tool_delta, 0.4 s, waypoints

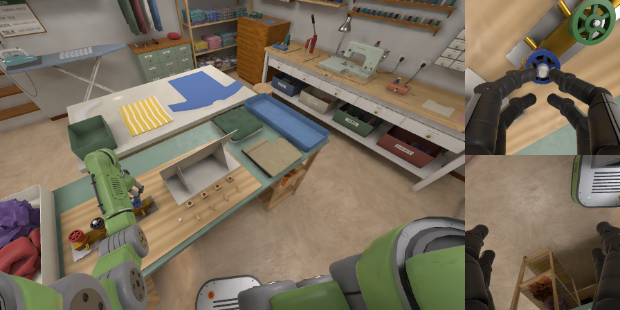R 486 664 45, 0 100 0, -99 0 -10, 126, tips 18 -74 147, 18 74 147, -18 74 147, -18 -74 147. L -454 716 367, 0 100 0, -100 0 10, 13, tips 18 14 147, 18 -15 147, -18 -15 146, -18 14 147. Base. Camera 850, 0 76 65, 100 0 0

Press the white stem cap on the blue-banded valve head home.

R500500500i500500500m500500500r500500500 L500500500500500500487t500493497i500510496m500508497r500490496 B500500500
